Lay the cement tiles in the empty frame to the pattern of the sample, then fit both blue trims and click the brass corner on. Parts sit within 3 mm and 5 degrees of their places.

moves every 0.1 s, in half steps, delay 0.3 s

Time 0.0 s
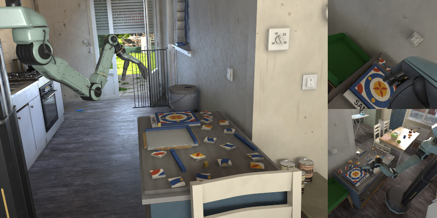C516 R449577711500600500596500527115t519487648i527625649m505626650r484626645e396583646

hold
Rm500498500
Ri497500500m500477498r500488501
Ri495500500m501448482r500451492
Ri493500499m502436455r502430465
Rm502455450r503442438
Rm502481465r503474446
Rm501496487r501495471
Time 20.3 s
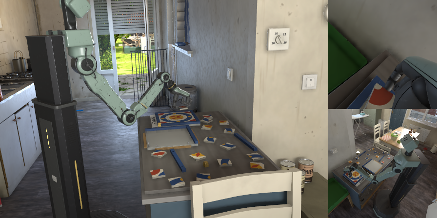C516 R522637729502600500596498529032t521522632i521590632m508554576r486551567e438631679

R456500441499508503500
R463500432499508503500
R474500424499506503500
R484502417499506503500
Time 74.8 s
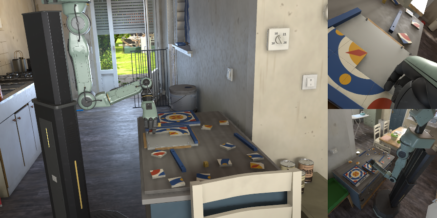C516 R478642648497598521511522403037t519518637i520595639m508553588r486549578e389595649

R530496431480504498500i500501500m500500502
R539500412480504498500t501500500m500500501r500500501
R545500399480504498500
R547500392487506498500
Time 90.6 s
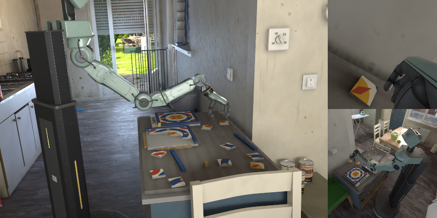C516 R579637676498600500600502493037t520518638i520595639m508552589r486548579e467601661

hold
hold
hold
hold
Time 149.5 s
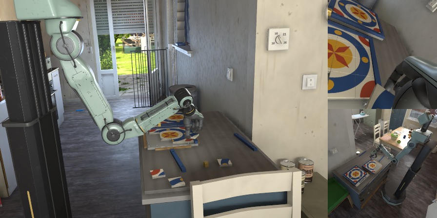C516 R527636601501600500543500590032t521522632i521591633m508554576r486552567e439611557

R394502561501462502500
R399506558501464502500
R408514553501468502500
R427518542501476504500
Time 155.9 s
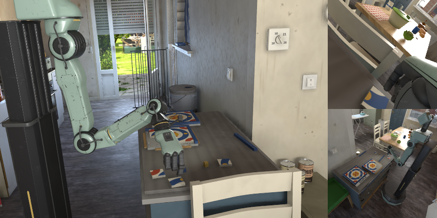C516 R506639513500600501532501405037t520518637i520595639m508552590r486549580e413616550

hold
R500500500
R500504500
R502520499
R502536499497500499500
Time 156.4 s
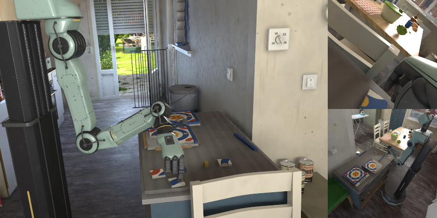C516 R507641511499600500526500403037t520518637i520595639m508552590r486549580e416616549

R500536500
R498528501t500502497i500498497
R499520498t502505491i502495491
R499514498t502508492i502492492
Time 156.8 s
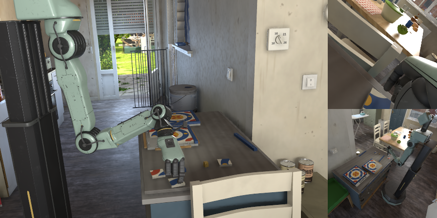C516 R507645511500600499526499403037t520518637i520595639m508552590r486549580e415616549

R500512500t501507497i501495498
R500506500t499501503i500498502m500500499r500500499
Rt499503503i500495502m500500497r500500497
Rt499505502i501493501m500500496r500500496
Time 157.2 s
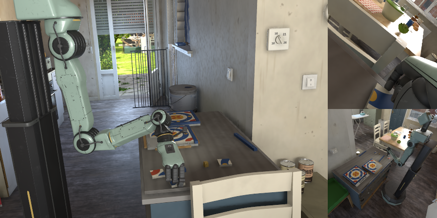C516 R507650510500600499526499403031t522522630i521592632m508552590r486549580e413616549

Ri501493500m500500496
R500510500m500500496r500500497
Rt499506500m500500496r500500497
hold
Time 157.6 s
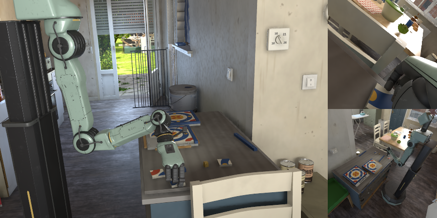C516 R507650510501600499526499403031t522522632i521591634m508552587r486549577e413616550

R500508500m500500496r500501497
R498494501
R499476503m500500496r500501497
R497458511500494500500t500506498i501493497r500501497
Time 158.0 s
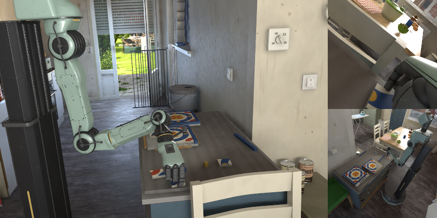C516 R507650510501600499525499403031t522522632i521591634m508552582r486549573e413616549

R491450526500490500500m500501497r500501497
R485452551503482501500
R480458574503472501500
R473476593501464502500
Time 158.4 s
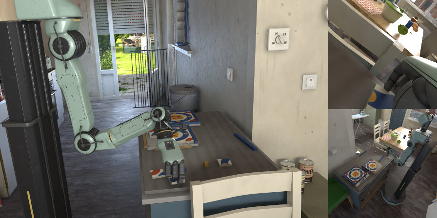C516 R507645511500600499527499404031t521522633i521591634m508552578r486550570e414616549

R468494605501460502500
R468500609503458501500
R467500612503458501500
R468502611502458499500
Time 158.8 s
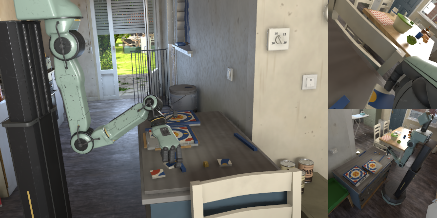C516 R503636526500600499545499411032t521521633i521590633m508553576r486551568e408617551

R468502609502458499500
R468502609503458501500
R468500611503458501500
R468500611504458501500
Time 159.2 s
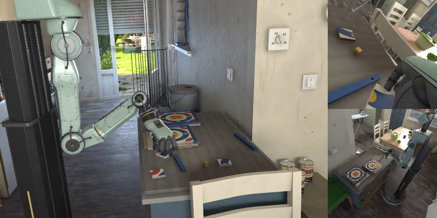C516 R496636550500600498570499429032t521521633i521590633m508553576r486551568e396616548

R468502611505458503500
R468502611503458503500
R467500612503458501500
R467500612503458501500
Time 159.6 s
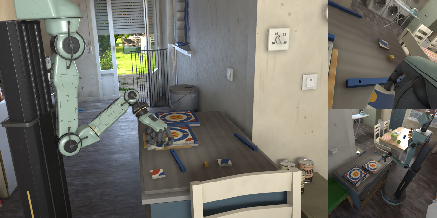C516 R489636574501600498589499454032t521521633i521590633m508553576r486551568e394616543

R468502609503458501500
R471510600503462501500
R477518585503468501500
R484518562503476501500
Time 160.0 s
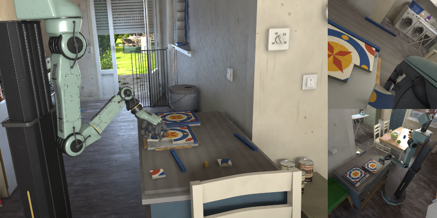C516 R481636598500600498599499484032t521521633i521590633m508553576r486551568e398616543

R489516537503484501500
R495510516
Rt501508498i501494499m500501500r500501499
R500500500
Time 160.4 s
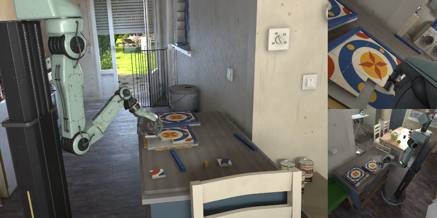C516 R476639616500600498600500508032t521521633i521590633m508553576r486551568e402617546

hold
R500502500
R500516500501502497500
R502530499501504496500
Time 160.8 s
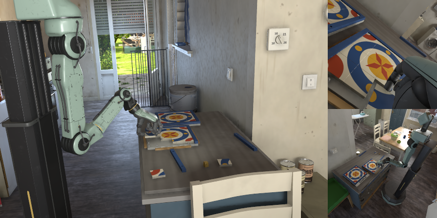C516 R476641618500600499599500511032t521522632i522590633m508554576r486552567e401617546

R502528499501502496500
R501520502
R499510504
R497504505t500505499i500495499
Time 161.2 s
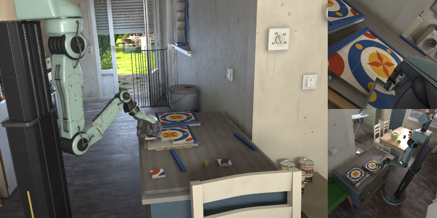C516 R476644618502600500600498509032t521522632i522591633m508554576r486552567e401616544

R499498504t500502500i500498500
R501494502t500500501i500500501
R500492500t500499502i500500502
R500492500499500498500t499500502i500501502
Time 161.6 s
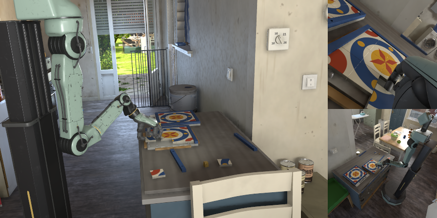C516 R476647619503600500600497509032t521522632i521591634m508554576r486552567e400616543

R499488496501498489500t498499503i500501502
R498486494502498480500t499498503i499502503
R501490497503498482500t500498503m500499503r500499503
R507494502502498487500m500499507r500499506
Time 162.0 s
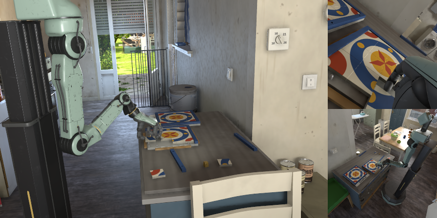C516 R476645619503600500600497509034t520520634i521592636m508554576r486552567e400616543

R518500503t501499501m500500507r500499506
R526502502t500499500i500501500m500500507r500499506
R528502503m500499505r500498505
R524504503
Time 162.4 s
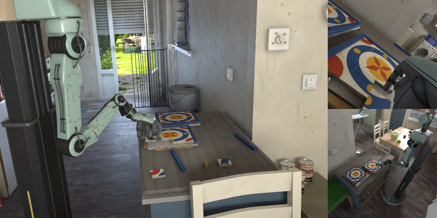C516 R477643619515599502598485511037t520518637i520594639m508553579r486551570e398616539

R518504503r500499502
R509502501t500501500m500500501
R504500501
Rt501501500
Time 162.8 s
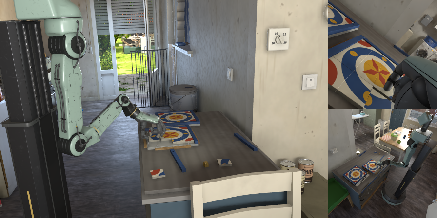C516 R482644620516599501598484511038t520517637i520595639m508552587r486549577e399616542

hold
hold
R498488501
R495476497500502500500t501502499
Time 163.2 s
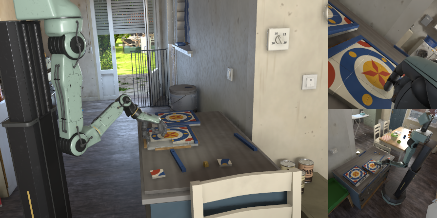C516 R484644620516599502598484511038t520517638i520595639m508552587r486548578e400616543

R496468487499506504500
R500468473499512511500t499500500m500500501r500500501
R506480448499524515500
R508492422499536515500m500500502r500500502
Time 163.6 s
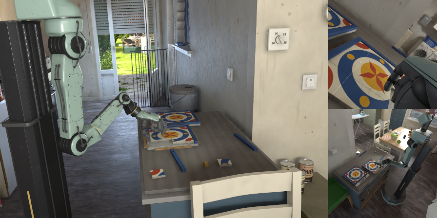C516 R483640619515599501598485510037t521518637i520595639m508552588r486548578e400616543

R510500400500546515500
R509500386502552514500
R508500380501554508500
R508500380499556503500
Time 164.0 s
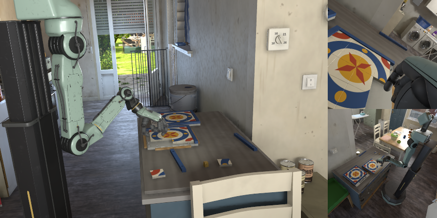C516 R484637606505600500599495489037t520518637i520595639m508552589r486548579e400617545

R506502381498556501500
R506500381496556501500
R508500380496554499500
R508500380496554499500
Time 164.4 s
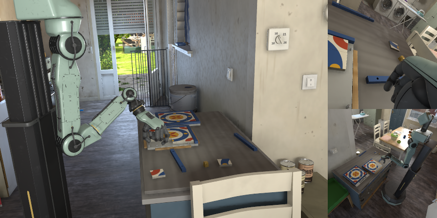C516 R485637580500600501587501450037t519518637i520595639m508552590r486548580e396616543

R506502381498556501500
R506502382497556499500
R508510393496550499500
R506520408496542501500
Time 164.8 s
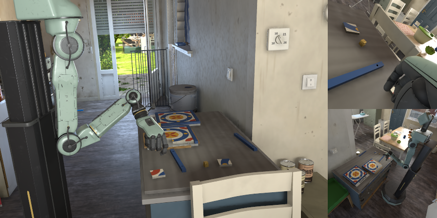C516 R487637554499600501560502420037t519518637i520595639m508552590r486548580e393616545

R504522434496530501500
R504516461496518499500
R501510483
hold
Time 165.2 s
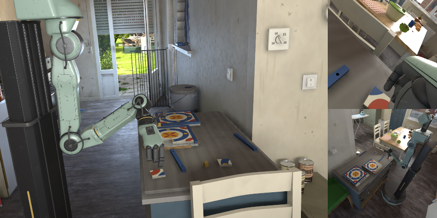C516 R488639532499600502529502404037t519518637i520595639m508552590r486548580e397616549

R499500498498502501500
hold
R502500499500500500500
R500504500
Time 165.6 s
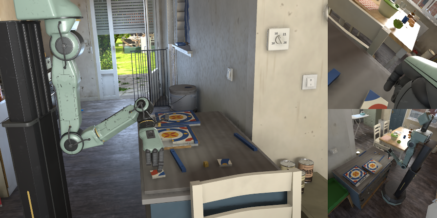C516 R488641529500600500524500403037t519518637i520595639m508552590r486548580e397616550

R498522501
R500538500497498499500
R500536500
R500526500t501502497i500498497
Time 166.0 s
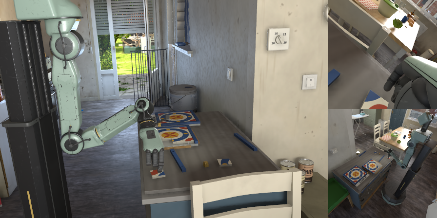C516 R488642529499600500524500403037t519518637i520595639m508552590r486548580e398617550

R500518500t503505491i502495491
R500516500t503508492i502492492
R500512500t501507496i500501500
R500506500t499501503i500498502m500500499r500500499
